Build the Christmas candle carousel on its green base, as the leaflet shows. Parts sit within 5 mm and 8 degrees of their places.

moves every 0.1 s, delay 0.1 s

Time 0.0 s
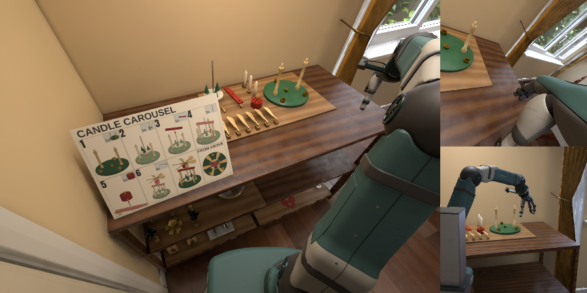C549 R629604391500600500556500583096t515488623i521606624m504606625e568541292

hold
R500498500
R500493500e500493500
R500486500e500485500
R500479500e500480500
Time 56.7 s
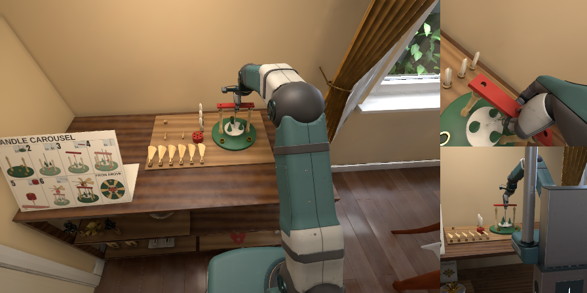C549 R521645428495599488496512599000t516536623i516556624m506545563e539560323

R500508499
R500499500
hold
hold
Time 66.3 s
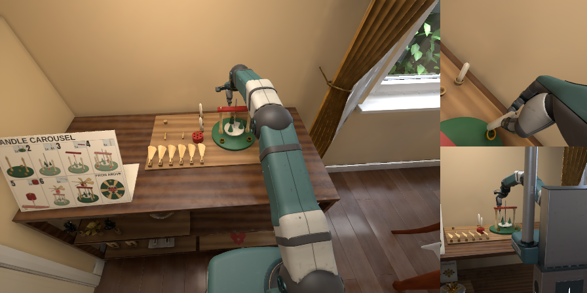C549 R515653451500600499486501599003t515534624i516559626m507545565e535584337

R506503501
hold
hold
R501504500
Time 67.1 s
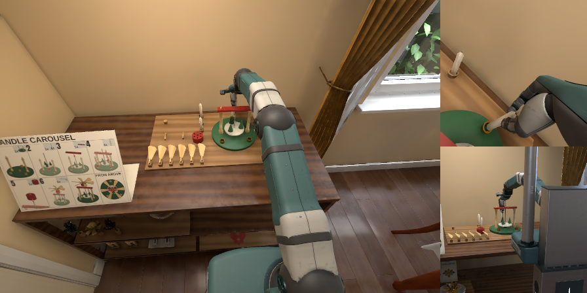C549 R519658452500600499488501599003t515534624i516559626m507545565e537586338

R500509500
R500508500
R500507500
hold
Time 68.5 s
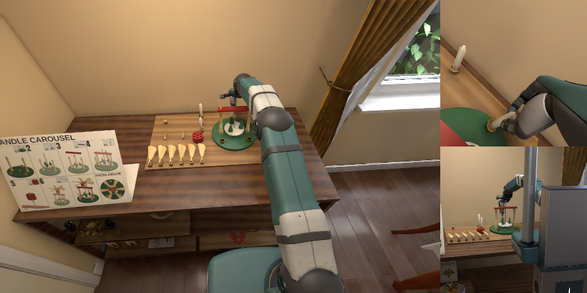C549 R519662452500600499488501599006t515532624i516560626m507545565e537588339

Rt500496500i500505500m500500504
Rm499499506
R500497499m499499505
R500493499i500499500
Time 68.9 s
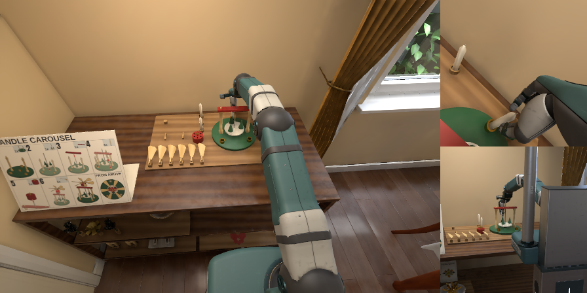C549 R519662452500600499488501599016t515525624i515569626m507544570e537588339

R500486500t500499500i500500499m500500502
R499478500500499499500
R494474496502495498500i500501500
R486475491504490495500
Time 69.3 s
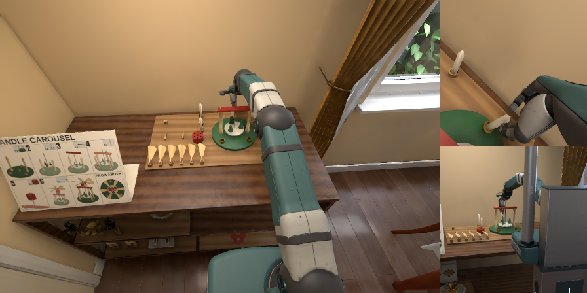C549 R519656452501600499487501599016t515525624i515568625m506543574e537585338

R481478488505487493500
R479480488505486492500
R478481487505486492500
R478482486505486492500
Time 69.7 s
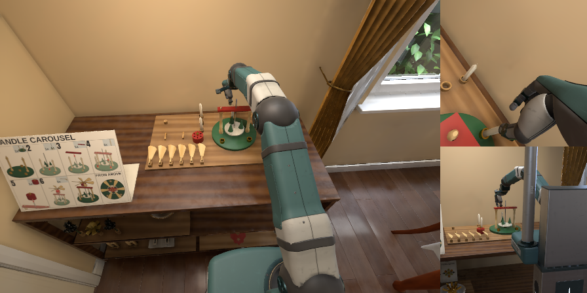C549 R512646448509599508470496595017t515524624i515570625m506543574e534575333

R478484486506486492500
R478488486506486492500
R478492487506486492500
R478497487506486492500
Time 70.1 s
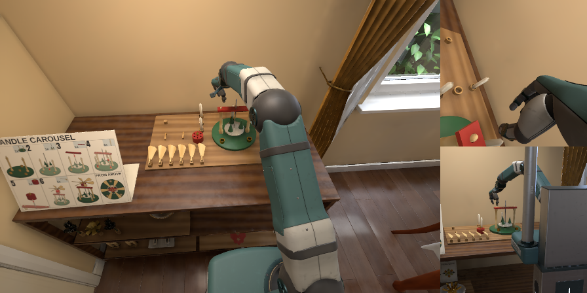C549 R503640442518596519449492586017t515524624i515570625m506543574e531566326

R479502486507486492500
R478506486507486492500
R478511486507487492500
R478517486507487492500
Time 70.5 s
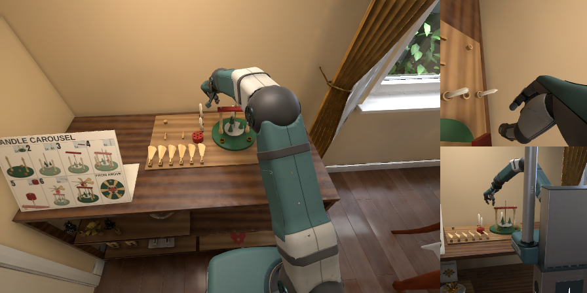C549 R494640437525591534431492572017t515524624i515570625m506543574e527561322

R479522486507487491500
R479525486507487491500
R479527486508487492500
R479527487508487492500
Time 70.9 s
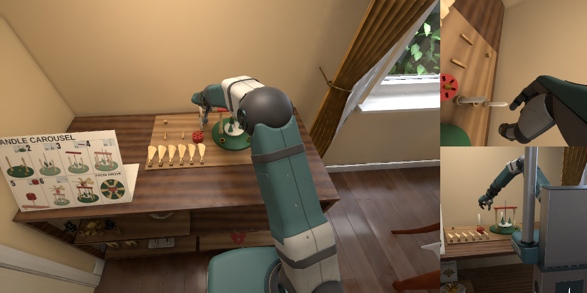C549 R485648432528583549417495556017t515524624i516570625m506543574e523561320

R481525488507489492500
R485521489506491494500
R489514492505493496500
R492509495503496497500
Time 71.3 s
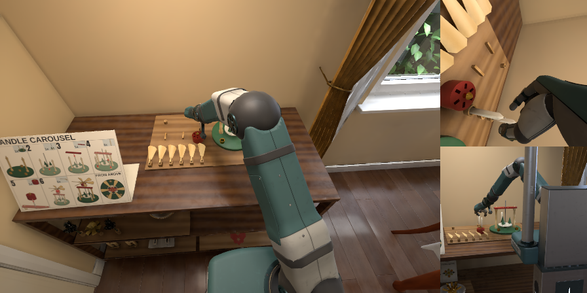C549 R477659427527573562409499541017t515524624i516570625m506543574e519564321

R496506497501498498500
hold
R499500499500500500500
hold
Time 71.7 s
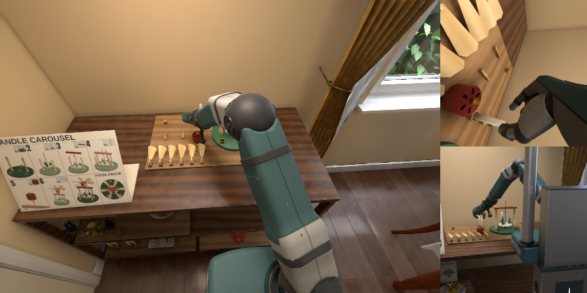C549 R475661426527571565407501537017t515524624i516570625m506543574e518565321

hold
hold
R501501502
R502504505
R504509508500501500500
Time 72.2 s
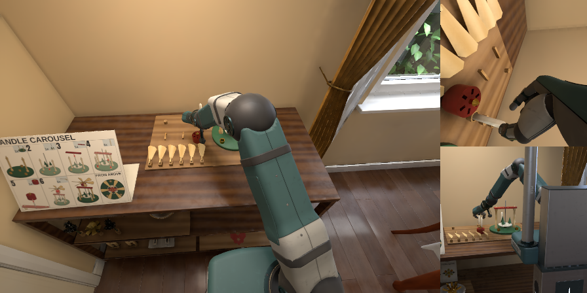C549 R475661426527571565407501537017t515524624i516570625m506543574e518565321

R505512511
R505513513500502500500
R505512512
R504509509
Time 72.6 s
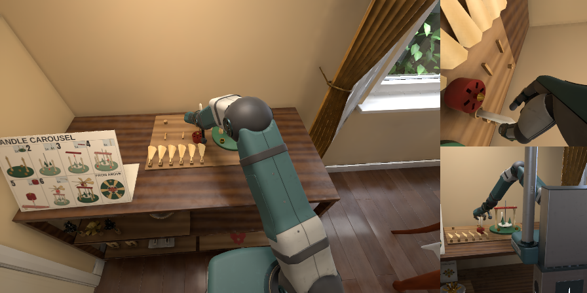C549 R477666430528571565408501539017t515524624i516570625m506543574e517570325

R502506505
R501503502
hold
hold
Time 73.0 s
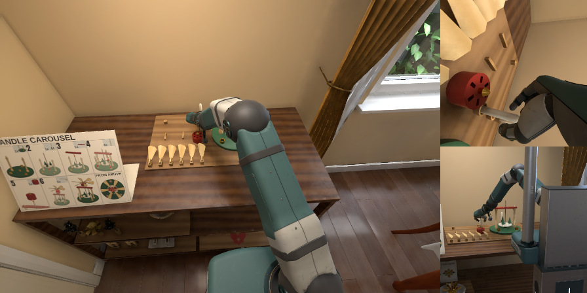C549 R478669433529571565408501540017t515524624i516570625m506543574e517573327

R500499500500500501500t500505500i499495500
hold
R501500500500500500500i500495500
Rt500504500i501494500
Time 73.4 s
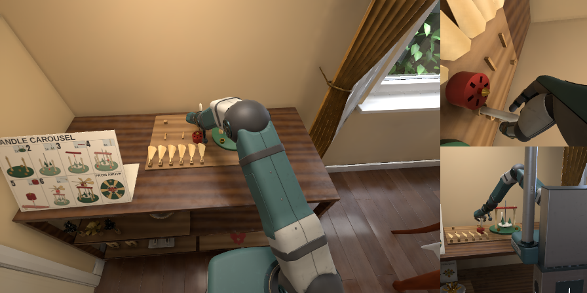C549 R478669433529571565408500540011t515528624i515566626m506543574e517573327

R500500500i501494500
Rt500503500i500494500
Rt500504500i500494500
Rt500504500i501494500
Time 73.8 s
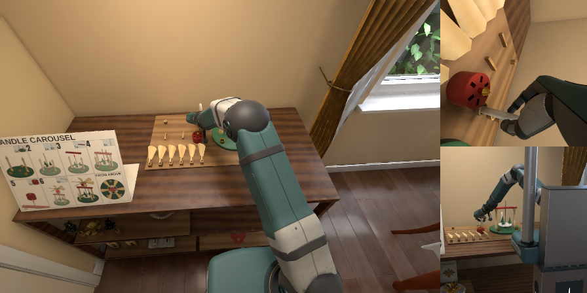C549 R478669433529571565408501540005t515532624i516559626m506543574e517573327

Rt500501500i500497499
Rt500505498i501494497m500500499
Rt501506498i501494497m500500497
Rt501509498i501493498
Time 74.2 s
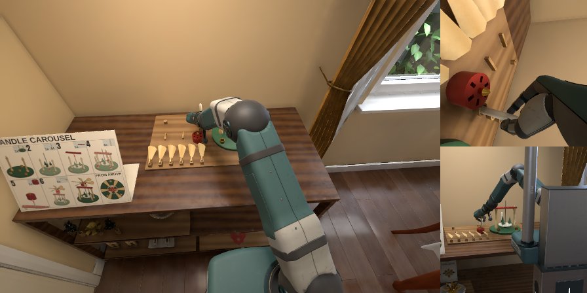C549 R478669433529571565408501540003t515532624i516557625m506543573e517573327

Rm500500497
Rt501508498m500500497
Ri501492498m500500497
R500499500
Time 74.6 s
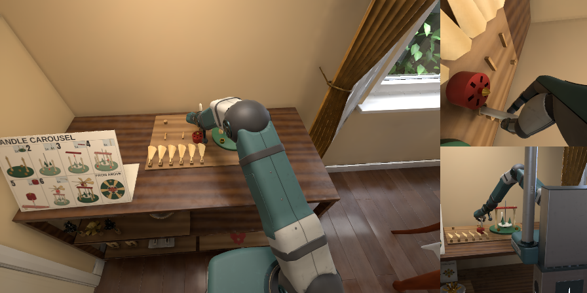C549 R478669433529571565408501540003t515533624i516558626m506544569e517573327

R500496500m500500497
R501491500
R503482498
R506475494t500507498m500501498
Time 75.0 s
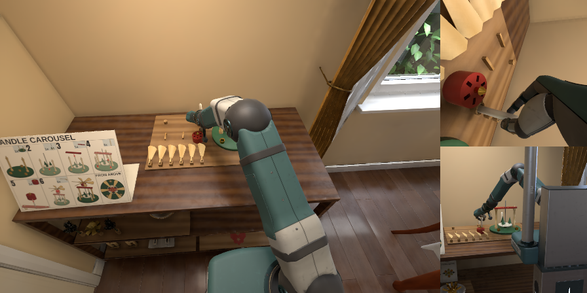C549 R478666433529571565408501540003t516533624i516557626m506544566e518572326

R515475484500501500500
R525477474500502500500
R531478469500503500500
R534479468500504500500
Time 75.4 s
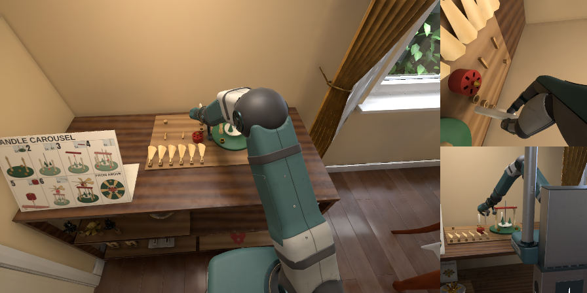C549 R486656424530570564409500542003t515533624i516557626m506545565e522561319

R538483471499505500500
R542487474499506500500
R546491477499506500500
R549495480500507499500
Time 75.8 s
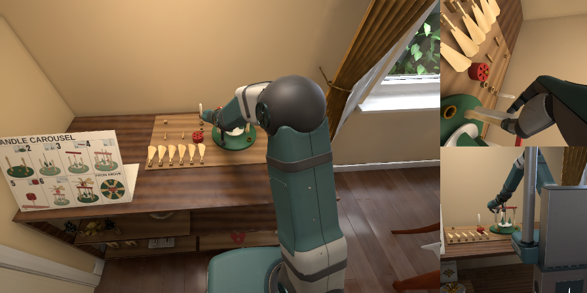C549 R502649412534571562412500548003t515533624i516557626m506545565e530549308

R551500485500508499500
R551505490499509500500
R548510499499509500500
R544513508500508500500
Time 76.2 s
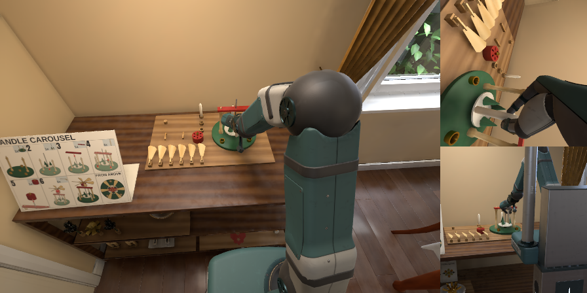C549 R523649406541571557419500558003t515533624i516557626m506545565e537544303

R535515513500507500500
R525514515500505500500
R515511512
R509506508500501499500
